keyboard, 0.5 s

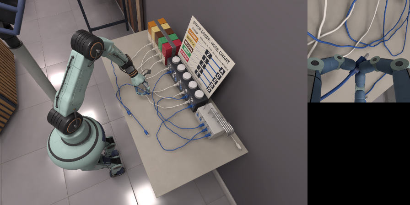R -47 991 637, 53 75 -41, -25 -32 -91, 10, tips 0 -15 133, 8 5 129, -12 10 133. Base. Camera 1086, 0 87 49, 100 1 0

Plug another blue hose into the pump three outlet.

> d33 r48 w9 k1 q20 l1 x10
